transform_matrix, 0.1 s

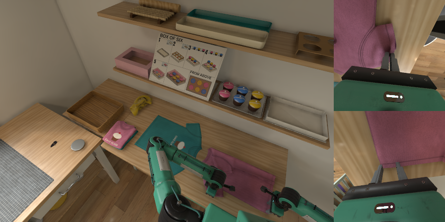R 424 -180 28, 0 0 -100, 100 1 0, 38. L 351 138 14, 0 0 -100, -100 0 0, 5. Base. Camera -46 216 1091, 58 33 -75, 49 -87 0
right matrix: -0.008 1.000 0.005 0.424 1.000 0.008 -0.001 -0.180 -0.002 0.005 -1.000 0.028; gripper: 0.038
left matrix: 0.001 -1.000 0.004 0.351 -1.000 -0.001 -0.003 0.138 0.003 -0.004 -1.000 0.014; gripper: 0.005
base: 0.000 0.000 0.000

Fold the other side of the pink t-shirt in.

right matrix: -0.008 1.000 0.005 0.423 1.000 0.008 -0.001 -0.180 -0.001 0.005 -1.000 0.028
left matrix: 0.002 -1.000 0.006 0.352 -1.000 -0.002 -0.002 0.138 0.002 -0.006 -1.000 0.012; gripper: 0.007
